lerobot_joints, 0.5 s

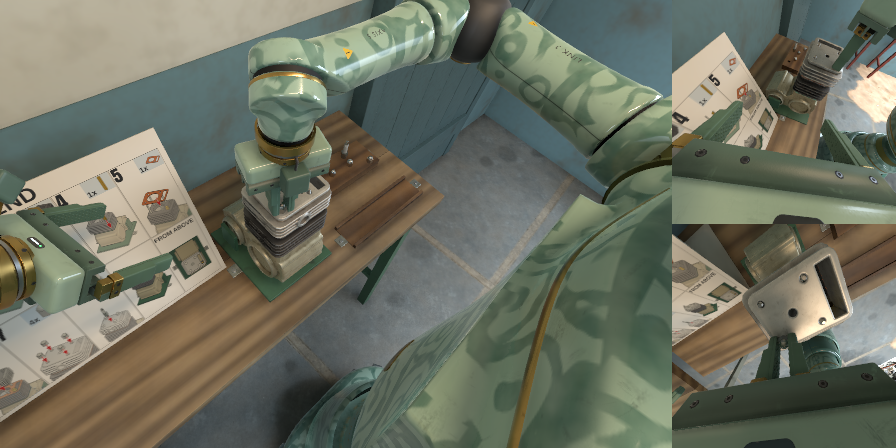R joints 96 15 -90 102 -126 109 69, 417 -7 1008, 1 0 -100, -30 -96 0, 13. L joints 46 53 -35 104 -99 80 -71, 490 185 1023, 15 -80 -58, -98 -19 1, 110. Torso joints 342. Base. Camera 177 209 1457, 30 -47 -83, -69 -71 15
{"right_j1.pos": 96.4, "right_j2.pos": 14.8, "right_j3.pos": -90.4, "right_j4.pos": 101.8, "right_j5.pos": -125.6, "right_j6.pos": 108.6, "right_j7.pos": 69.3, "right_grip.pos": 11, "left_j1.pos": 45.6, "left_j2.pos": 52.8, "left_j3.pos": -34.6, "left_j4.pos": 103.6, "left_j5.pos": -99.1, "left_j6.pos": 80.1, "left_j7.pos": -71.0, "left_grip.pos": 100, "t1.pos": 341.7, "forward.pos": 0.0, "left.pos": 0.0, "turn_left.pos": 0.0}

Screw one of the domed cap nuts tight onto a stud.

{"right_j1.pos": 96.6, "right_j2.pos": 14.8, "right_j3.pos": -90.5, "right_j4.pos": 102.0, "right_j5.pos": -125.4, "right_j6.pos": 108.5, "right_j7.pos": 68.5, "right_grip.pos": 20, "left_j1.pos": 45.6, "left_j2.pos": 52.8, "left_j3.pos": -34.6, "left_j4.pos": 103.7, "left_j5.pos": -99.1, "left_j6.pos": 80.1, "left_j7.pos": -70.9, "left_grip.pos": 100, "t1.pos": 341.6, "forward.pos": -0.1, "left.pos": 0.1, "turn_left.pos": 0.0}
